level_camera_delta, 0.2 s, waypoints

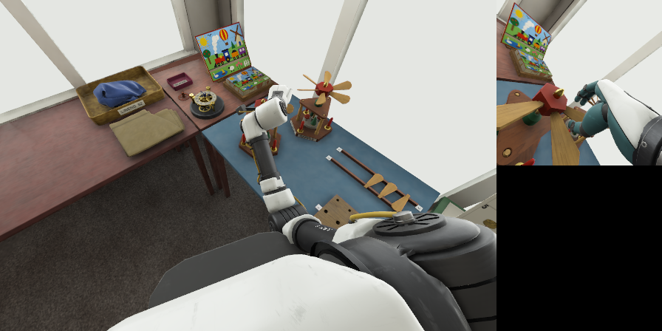R 110 481 593, 23 86 46, 12 -49 86, 41, tips 15 19 125, 24 74 125, 6 75 125, -10 41 64, -22 40 58. Base. Camera 732, 0 83 55, 100 0 0

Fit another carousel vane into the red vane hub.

R498492495500500500500t500500500i500500500m500500500r500500501l500500501 B500500500
